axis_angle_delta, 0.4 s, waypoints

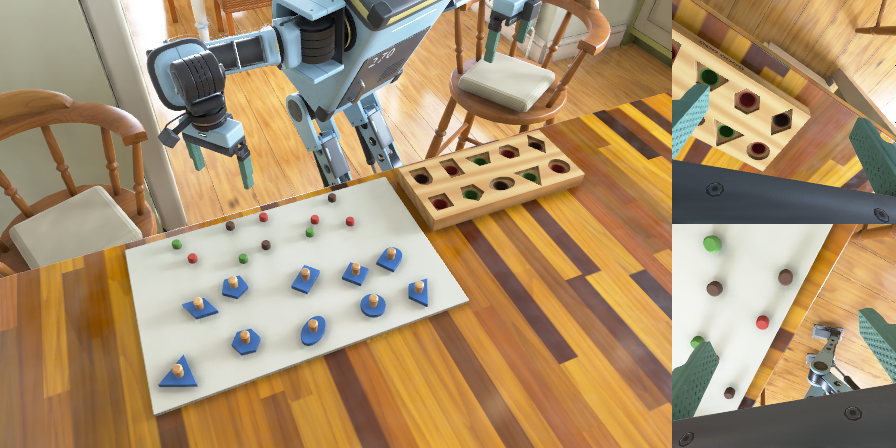R 248 -652 158, 5 2 -100, -96 -29 -6, 110. L 432 -10 250, 0 0 -100, 0 100 0, 110. Base. Camera 951 -1018 853, -49 46 -74, 69 73 0

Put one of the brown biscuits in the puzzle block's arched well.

right position: 0.7 -0.9 -2.3; rotation: 0.01 0.12 -0.99 24.6
left position: 0.0 0.0 0.0
